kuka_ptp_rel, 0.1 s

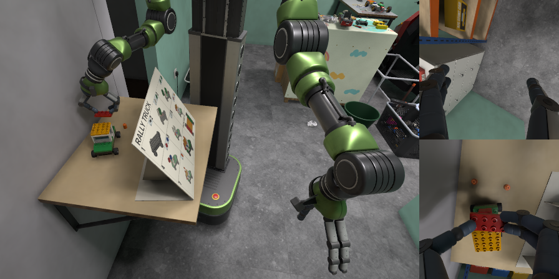R joints 3 -18 110 -34 -70 -120, 383 -292 119, -1 0 -100, -54 84 1, 38, tips 0 -28 129, 12 24 130, -12 30 131. L joints 28 38 44 0 -101 0, 617 500 140, 31 16 -94, -83 -43 -34, 126, tips 0 75 145, 12 -74 147, -12 -74 147. Torso joints 835. Base. Camera 921 316 662, -69 -22 -69, -34 94 4

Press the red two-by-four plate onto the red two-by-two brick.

R: PTP_REL {A1 0.10, A2 0.10, A3 -0.68, A4 0.29, A5 0.98, A6 -0.57}
R: GRIP(23.2)
R: SET_thumb({thumb_x 0.0, thumb_y 1.1, thumb_z 0.0})
L: PTP_REL {A1 0.02, A2 -0.08, A3 0.17, A4 0.00, A5 -0.08, A6 -0.02}
